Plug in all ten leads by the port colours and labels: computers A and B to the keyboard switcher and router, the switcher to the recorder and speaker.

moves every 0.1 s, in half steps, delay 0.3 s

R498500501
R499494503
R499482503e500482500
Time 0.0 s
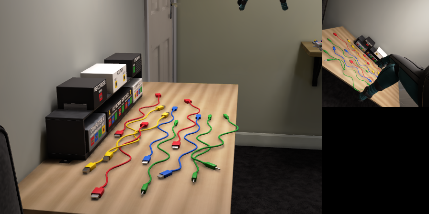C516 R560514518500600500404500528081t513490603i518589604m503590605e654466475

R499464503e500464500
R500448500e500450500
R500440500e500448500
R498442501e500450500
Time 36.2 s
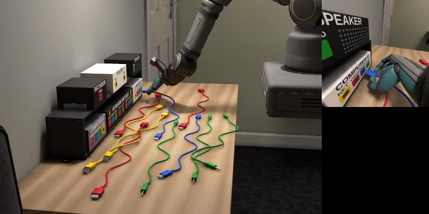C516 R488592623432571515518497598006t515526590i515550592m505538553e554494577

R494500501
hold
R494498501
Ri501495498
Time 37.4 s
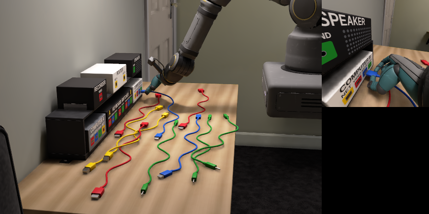C516 R486592623432572515518497598006t515526590i515550591m505538553e554495576

R496502500t502519489i504483488
R493502499t503520489i504482488
hold
R490500498m500500499
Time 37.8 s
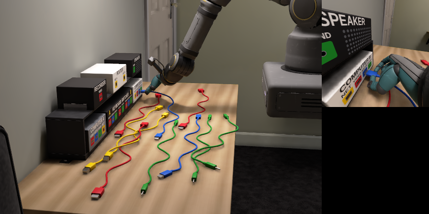C516 R486592623432572515518497598005t515526590i515550591m505538553e554495576

R488500499
R488500499
R488500499
hold
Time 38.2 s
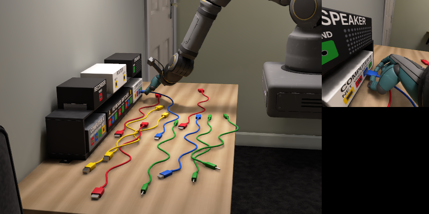C516 R486593623432572515518497598005t515526590i515550591m505538553e553495576

hold
R489500500
R487498501
hold
R486498502
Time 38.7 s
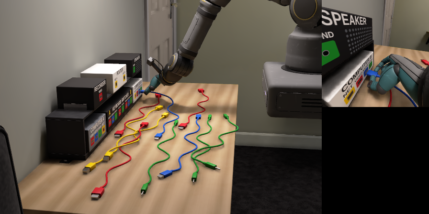C516 R486592623432572515518497598005t515526590i515550591m505538552e553495576

hold
hold
hold
hold
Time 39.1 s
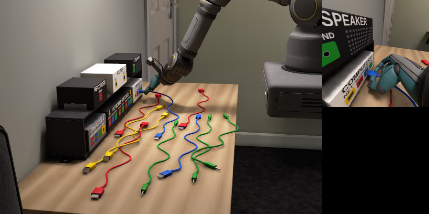C516 R486592623432572515518497598005t514526590i515550591m505538552e553495576

hold
R485498500
hold
hold
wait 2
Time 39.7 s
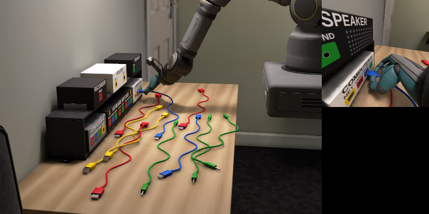C516 R485592623432572515518497598005t514526590i515550591m505538552e553495576

hold
R489504500
R487504501
hold
R486504502
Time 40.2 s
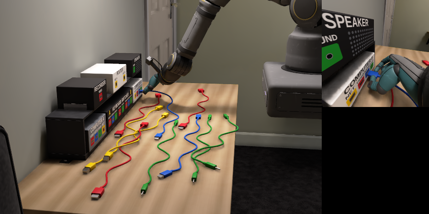C516 R485592623432572515518497598005t514526590i515550591m505538552e553495576

hold
hold
hold
hold
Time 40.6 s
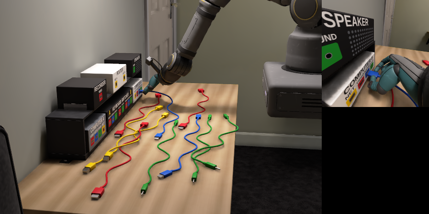C516 R485592623432571515518497598005t514526590i515551591m505538552e553495576

R491500500t502510496i502490495
R496500500t501500500i500499500
R496500502t500499500i500501500
Rt500498500i500502500
R502502499498500501500t500497500i500503500
R510502498
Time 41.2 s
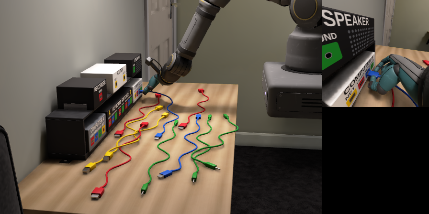C516 R484592623432571515518497598005t514526590i515551592m505538552e553495576

R516500497497500503500
R516498497i499502500m500499502
R516498497498500505500t501501500m500499505
R516500497
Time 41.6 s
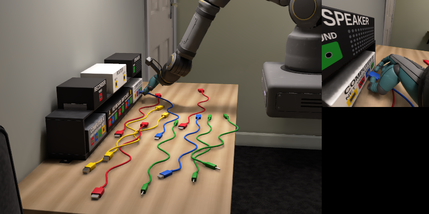C516 R485593623431571514518498598010t513523590i515553592m505538552e553495576

R513502499m500500505
Rm500500505
hold
Rm500500503
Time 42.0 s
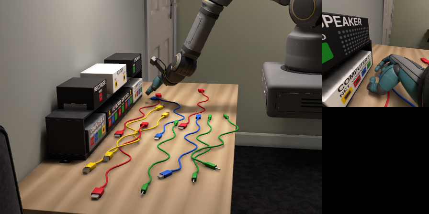C516 R487592623430570513518499598010t514523590i514555592m505537556e555494578

Rt501504500i501495500
hold
Ri500495500
Ri500495500
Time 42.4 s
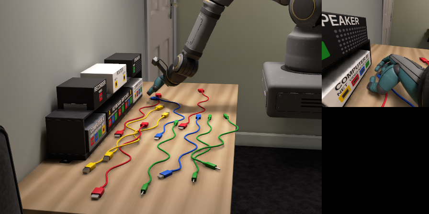C516 R489593622429570513518500598010t514524590i514555592m505537561e555494578

Rt500501500i501495500
Rt500502501i501495500
Rt500503501i501495500
Rt499504500i500495499
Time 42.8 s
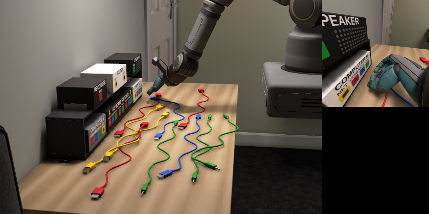C516 R488593622429570513518500598003t515528590i515549592m505537562e555494578

Rt499504500
Rt500504500
Rt500504500i500499500
Rt500503499
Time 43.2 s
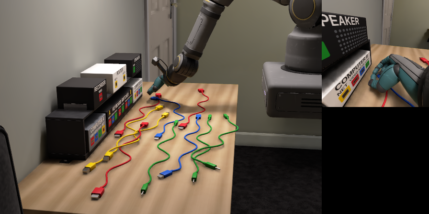C516 R488593622429570513518500598000t515531591i516543592m505537562e555494578

Ri501497498m500500499
Rt501502498m500500498
Rm500500497
hold
Rm500500498
Rm500500498
hold
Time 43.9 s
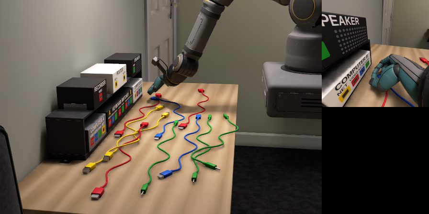C516 R488593622429570513518500598000t514533591i517542591m505537561e555494578

hold
Ri500499499
Rt500498499i500504500m500500502
Rt500494500i499509501m500500504
Ri499509501m500500505
hold
Ri499502500
hold
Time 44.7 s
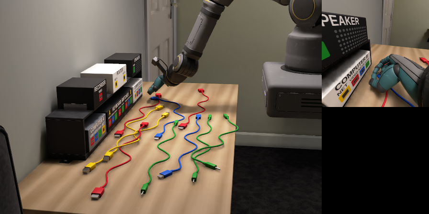C516 R488593622429570513518500598000t515532590i516546591m505537559e555494578

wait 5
R500502500
R500504500
Rt500506500i501495500
hold
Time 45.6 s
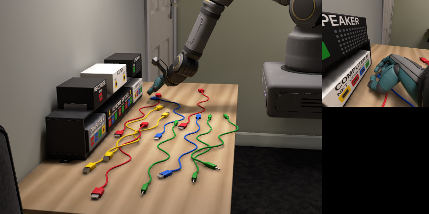C516 R488593622429570513518500598005t515527590i515552592m505537563e555494578

Ri500495500
Rt500503500i500495500
Rt500502500i500495499
Rt500503500
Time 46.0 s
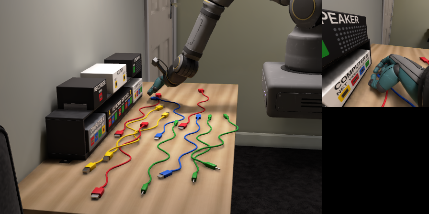C516 R488593622429570513518500598000t515532590i516548592m505537563e555495578

Rt500504500
Rt500502499i500497499m500500499
Rm500500497
Ri501496498
Rm500500497
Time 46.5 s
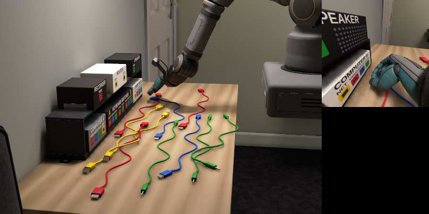C516 R488593622429570513518500598000t515535591i516544592m505537563e555495578

Rm500500498
Rm500500498
hold
Ri500499499
Rt500498499i499503499m500500502
Rt500494500i499508500m500499503
Rt500493500i499508500m500500504
Rm500500502
Rm500500502
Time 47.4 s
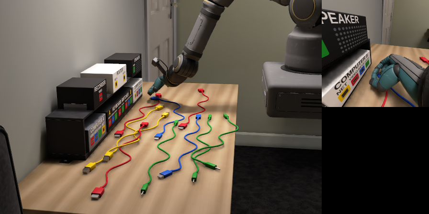C516 R488593622429570513518500598000t514534591i516543592m505537558e555495578

Rt500499500
hold
hold
hold
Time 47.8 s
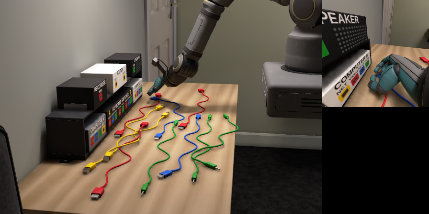C516 R489593622429570513518500598005t514527590i515551592m506536562e555495578

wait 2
R500502500
R500504500
Rt500505500i500495500
R500502500
Rt500505500
Ri501495500
Rt500503500i500495500
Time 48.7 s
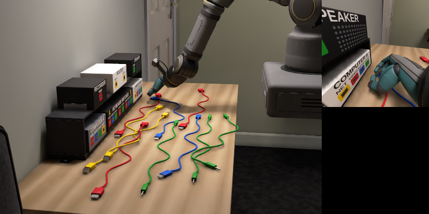C516 R488594622429570513518500598002t514529590i515549592m506536562e555495578

Rt500503500
Rt500503500i500498499
Ri500499499
Rt501502498i501497498m500500499
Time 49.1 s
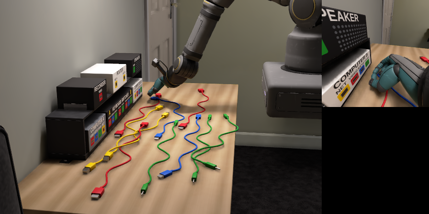C516 R489594622429570513518500598000t514533591i516544592m506536562e555495578

Rm500500498
Rm500500497
Rt500501499m500500497
hold
Rm500500498
R503498501t500501500i500499499
R504496500t500495501i499506501m500500501
R513490499t499489501i498514501m500500504
R523484496t500488501i498515500
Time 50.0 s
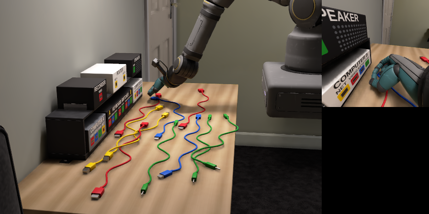C516 R489594622429570513518500598000t514533590i517543591m506536558e555495578

R532476494t500490501
R541472493t500495500
R541470493e531464506
R539472493e530466504
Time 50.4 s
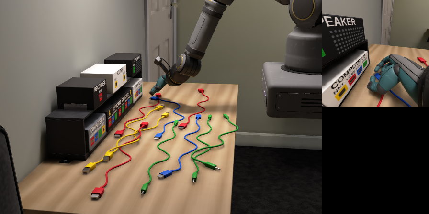C516 R491592622429569513518500598010t514523591i515556592m506536562e556493578

R530478493
R520484495
R511490500
R504496500
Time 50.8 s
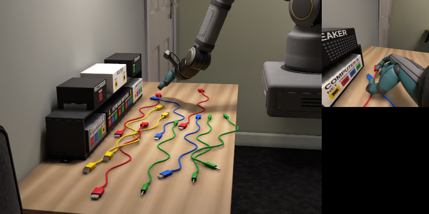C516 R499587621429569513518500598015t514520591i514559591m506536562e561487579

hold
hold
R500492500
R500484500500502500500
R503476497500510500500
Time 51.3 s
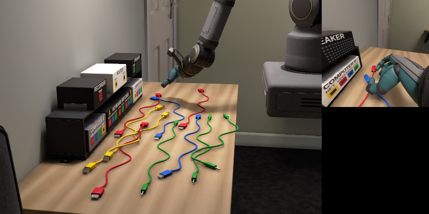C516 R501585620429570513518500598015t514520591i514559591m506536562e563484579

R506474493498522501500
R509482491500534500500
R511492491500542500500
R510500489500544500500
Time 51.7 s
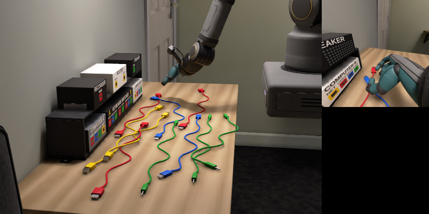C516 R501583620430569515520500598015t514520591i514559591m506536562e563482577

R510504489500544500500
R509510491500540500500
R507516492500536500500
R505518496500524500500
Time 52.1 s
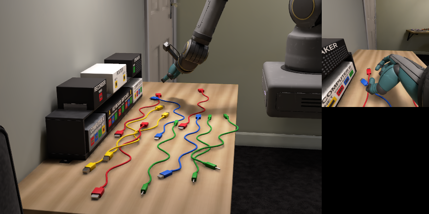C516 R503581619434569528539500592015t514520591i514559591m506536562e559481573

R504516498
R502512499
hold
hold
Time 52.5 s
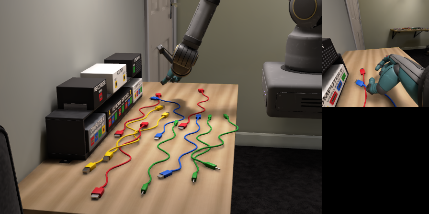C516 R505583618442569543560500580015t514520591i514559591m506536562e555484572

hold
R492504506498496496500t500501500
R482512515495492494500t500503499i500497499
R468524526490486487500t500501500i500498500
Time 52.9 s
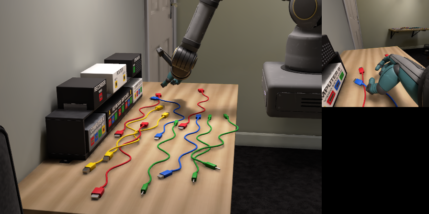C516 R505585618443569545562500578015t514520591i514559591m506536562e554486572

R455534536488482483500t500502499i500498499
R447544539486478480500t500499500i500500501
R449546538489478481500t500499500
R465546525492484486500t500499500
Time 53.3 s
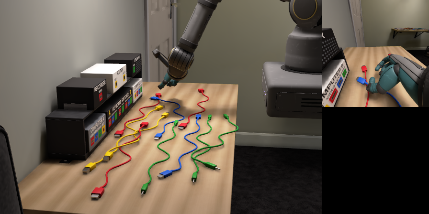C516 R501588621445574539558500582012t514522590i514557591m506536562e554487573

R482542513
R495532504
R501522502t500498500i500502499
R502510499502506504500
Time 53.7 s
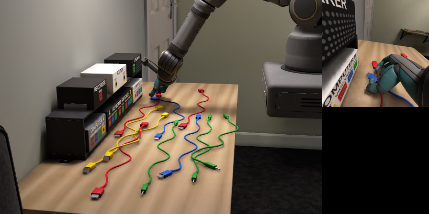C516 R493597626449582528548500588013t514521590i514557592m506536562e551496575

R503506497503512507500
R504504494508522512500i499502501
R505502491508528514500i499502501e492520497
R505502491508528514500
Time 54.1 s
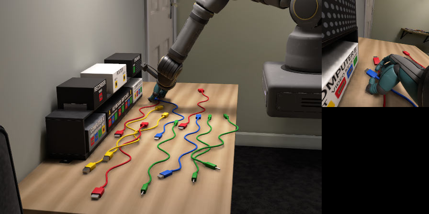C516 R493600627449581529549500587015t514520590i515558591m506536562e550500575

R506502493508522512500
R505500496508514512500
R505500496510508513500
R503502497
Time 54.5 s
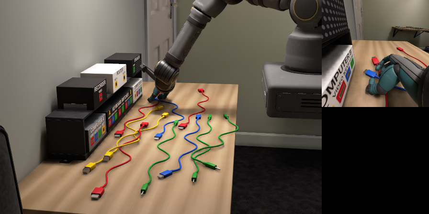C516 R494600626448575541562500578016t514520590i514559591m506536562e548503574

R502506499
Ri499500501
hold
hold
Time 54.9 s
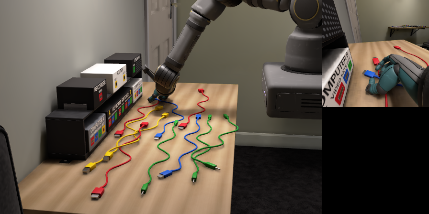C516 R494600626446570547566500576016t514520590i514560591m506536562e547505573

Rt500505500i500495500
Rt501505500
hold
Ri500501500
Rt500502500
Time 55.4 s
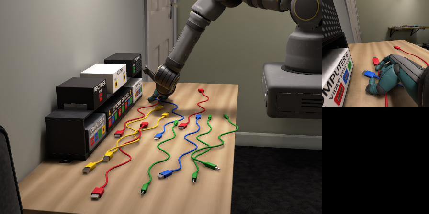C516 R495600626446570548566499575015t514520590i514558591m506536562e547505573

hold
Rt500502500
Rt500502500
Rt500502500
